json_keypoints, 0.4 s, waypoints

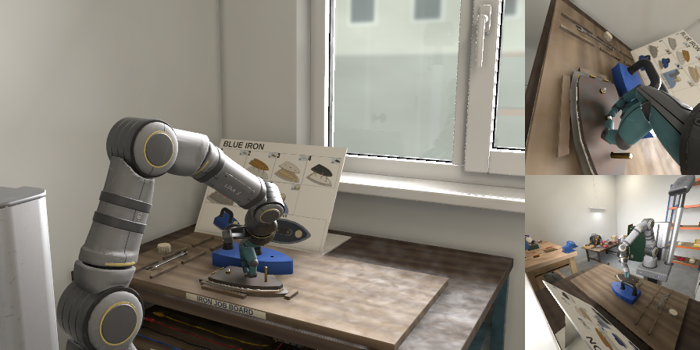R 481 -42 39, -1 0 -100, 77 64 -1, 1, tips 13 27 90, 16 45 91, 6 37 53. Base. Camera -578 -574 498, 89 42 -19, 42 -91 -1
{"arm": {"points": [482.0, -41.6, 159.4, 472.7, -48.9, 39.5, 489.2, -35.2, 39.4], "thumb": [12.8, 26.9, 90.1], "index": [16.0, 44.7, 91.1], "middle": [5.8, 37.2, 53.5]}, "base": [0.0, 0.0, 0.000]}

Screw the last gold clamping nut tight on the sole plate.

{"arm": {"points": [479.6, -44.4, 158.9, 468.3, -43.0, 39.0, 488.3, -44.1, 38.8], "thumb": [15.3, 35.1, 86.5], "index": [17.5, 37.1, 86.4], "middle": [5.8, 37.2, 53.4]}, "base": [0.1, -0.1, 0.000]}
